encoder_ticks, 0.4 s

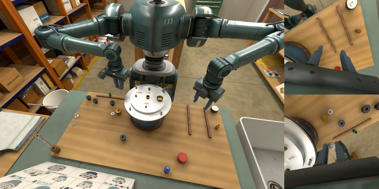R joints 93 51 -100 140 -94 84 106, 281 -160 174, -2 -1 -100, -30 -95 1, 20. L joints 113 67 -122 131 -91 76 21, 335 262 174, 0 0 -100, 65 76 0, 49. Torso joints 486. Base. Camera 774 51 676, -67 -12 -74, -16 99 -1
3102,2624,912,3639,983,3005,3260,20,3333,2814,659,3541,1018,2916,2287,49,486,0,0,2048

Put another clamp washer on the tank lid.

3130,2482,972,3454,1050,3031,3372,12,3334,2814,659,3542,1018,2916,2288,49,486,0,0,2048
